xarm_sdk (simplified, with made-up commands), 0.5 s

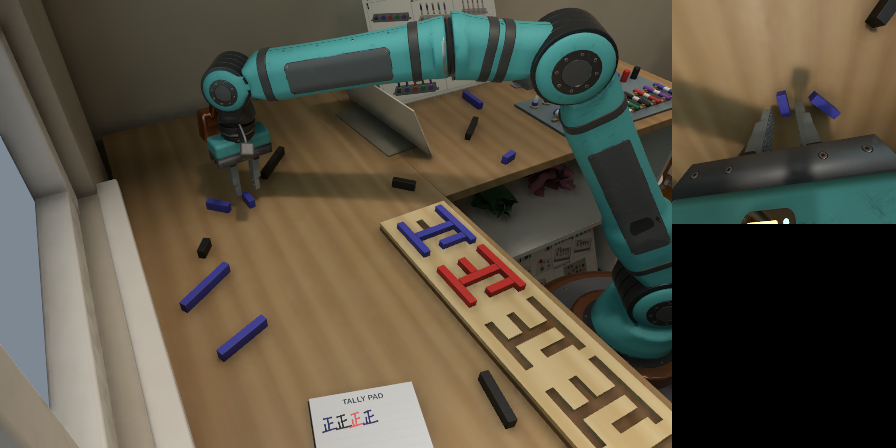R 771 515 47, 0 0 -100, 25 97 0, 30. Base. Camera 92 987 644, 51 -56 -66, -74 -67 -1
arm.set_servo_cartesian([770.8, 514.8, 46.7, 179.9, 0.1, 165.5])
arm.set_gripper_position(230)
base.move(0.0, 0.0, 0.0)

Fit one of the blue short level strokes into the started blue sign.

arm.set_servo_cartesian([771.1, 515.0, 22.9, 179.9, 0.1, 165.5])
base.move(0.1, 0.0, 0.0)
